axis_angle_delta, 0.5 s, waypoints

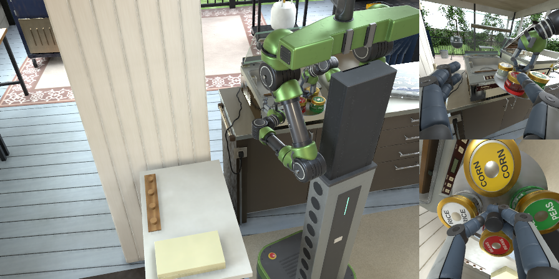R 409 -174 1169, 13 6 -99, -90 -42 -14, 0, tips 0 -2 143, 12 5 144, -12 3 143. L 341 40 1230, 82 -57 0, -57 -82 0, 100, tips 0 59 145, 12 -57 147, -12 -58 147. Base. Camera -1020 975 2336, 72 -30 -63, -42 -91 -5

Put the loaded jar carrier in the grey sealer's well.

right position: 17.7 -4.9 0.1; rotation: -0.22 -0.13 -0.97 15.5; thumb: 0.0 2.1 -1.5; index: 0.0 -1.4 -0.7; middle: 0.0 -1.9 -1.1
left position: 0.0 0.0 0.0; gripper: 10.0; thumb: 0.0 0.0 0.0; index: 0.0 0.0 0.0; middle: 0.0 0.0 0.0
